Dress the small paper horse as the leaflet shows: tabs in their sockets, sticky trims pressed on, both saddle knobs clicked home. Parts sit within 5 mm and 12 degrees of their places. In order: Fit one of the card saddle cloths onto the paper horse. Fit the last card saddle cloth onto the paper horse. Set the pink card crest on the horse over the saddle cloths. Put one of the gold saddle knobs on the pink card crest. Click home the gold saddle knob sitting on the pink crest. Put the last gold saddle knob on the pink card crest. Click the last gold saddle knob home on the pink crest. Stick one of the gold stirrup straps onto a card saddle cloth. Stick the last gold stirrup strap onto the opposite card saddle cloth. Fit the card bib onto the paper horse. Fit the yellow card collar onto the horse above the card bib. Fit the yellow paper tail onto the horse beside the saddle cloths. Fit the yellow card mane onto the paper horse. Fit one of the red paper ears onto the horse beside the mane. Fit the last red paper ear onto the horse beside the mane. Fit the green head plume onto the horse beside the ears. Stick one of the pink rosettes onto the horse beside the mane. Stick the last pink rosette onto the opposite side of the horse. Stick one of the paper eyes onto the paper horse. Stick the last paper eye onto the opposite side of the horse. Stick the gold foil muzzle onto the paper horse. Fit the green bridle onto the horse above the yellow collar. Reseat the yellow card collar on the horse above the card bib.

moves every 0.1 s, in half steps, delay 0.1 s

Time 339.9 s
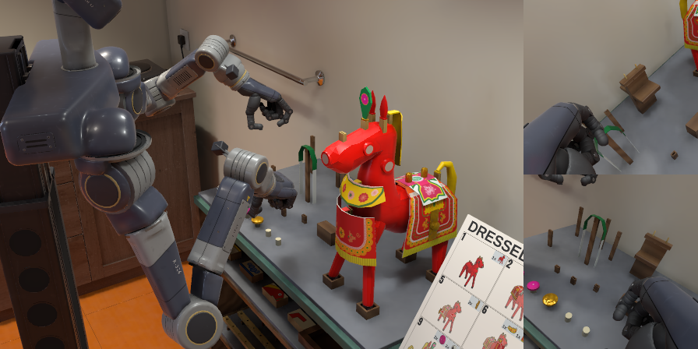C526 R499675559483594530569489572020t517522606i517572607m506544574r490540566l479539560e465688477 L502652617510599486403507478021t517478607i517428607m506457574r490460566l479461559e423642662

R473534603485486487500 L462556575511510505500e410548479
R474536601485488487500 L462556575511510505500e418542473
R474536601485488485500 L462558575512508503500e424538466
R474536601487488486500 L464554569510508503500e435532467
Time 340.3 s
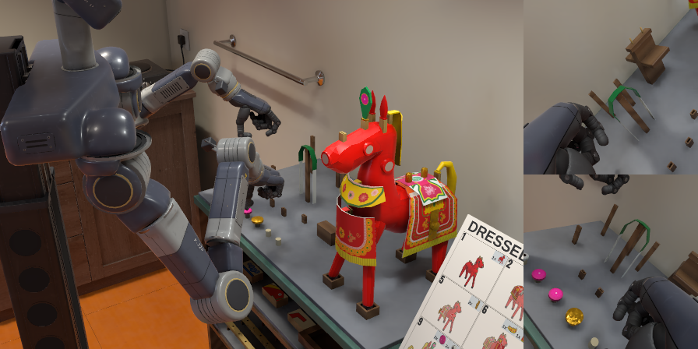C526 R494682579489598518561493579020t517522606i517572607m506544574r490540566l479539560e478682487 L495663632506600493401505485021t517478607i517428607m506457574r490460566l479461559e404653657

R472538600487488486500 L468548562510506503500e451524469
R474538592487490486500 L476536547508506502500e465516478
R478538579491492489500 L483524531506504502500
R485538554494496492500 L489514516
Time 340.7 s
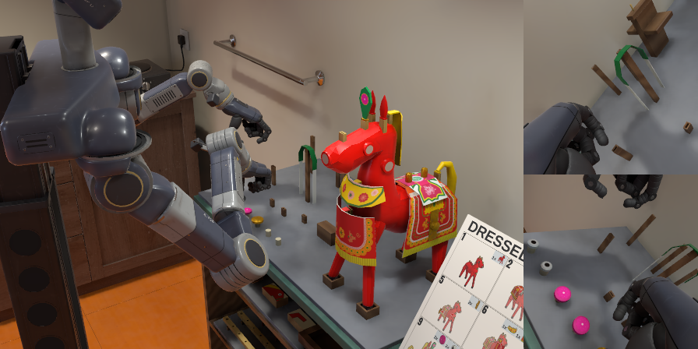C526 R487692603499600505551496586020t517522606i517572607m506544574r490540566l479539560e486675504 L488675647504600499400504491021t517478607i517428607m506457574r490460566l479461559e392659651

R495534526497498495500
R500524506 L498498499
hold
L499498498
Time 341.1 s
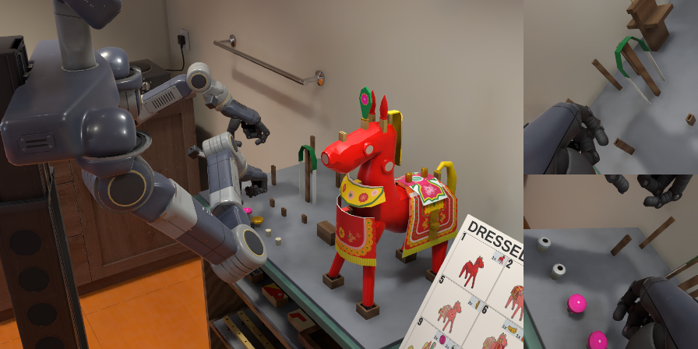C526 R486698608502600503550497587020t517522606i517572607m506544574r490540566l479539560e485673510 L487676649504600500400504491021t517478607i517428607m506457574r490460566l479461559e390660649

hold
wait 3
R501498496 L500498494
L500498492
hold
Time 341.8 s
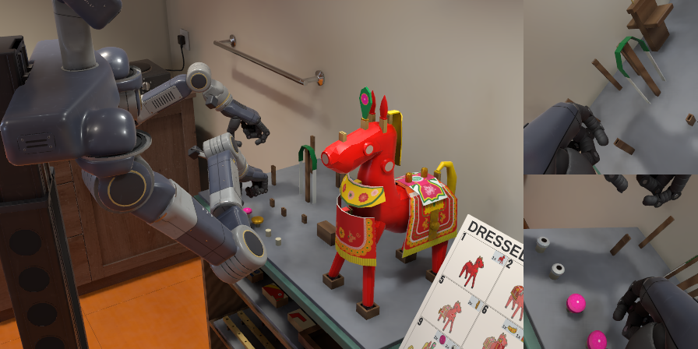C526 R486698608502600503550496587020t517522606i517572607m506544574r490540566l479539560e485674510 L487676648504600500400504491021t517478607i517428607m506457574r490460566l479461559e390660649

L499498498
hold
R499500498
R499508498
R499518498
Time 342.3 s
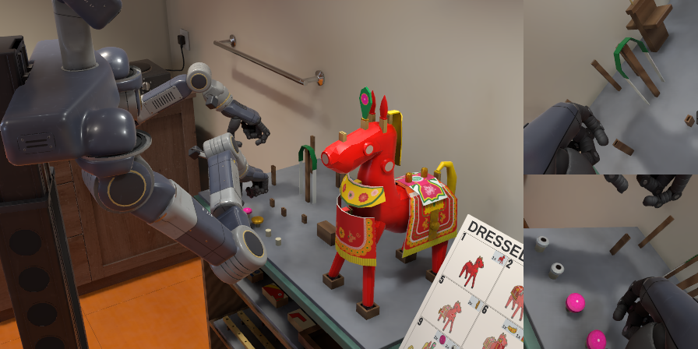C526 R486699608502600503550496587020t517522606i517572607m506544574r490540566l479539560e485674510 L488676648504600500400504491021t517478607i517428607m506457574r490460566l479461559e390660649

R501522498
R501522498
R501522498
R498518499
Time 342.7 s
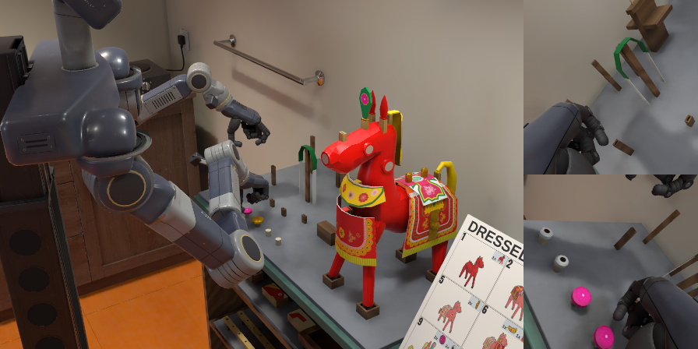C526 R487704608502600503550497587020t517522606i517572607m506544574r490540566l479539560e483675508 L488676648504600500400504491021t517478607i517428607m506457574r490460566l479461559e390660649

R499510498
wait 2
Rt500501500i500499500
Rt500504500i500495500
hold
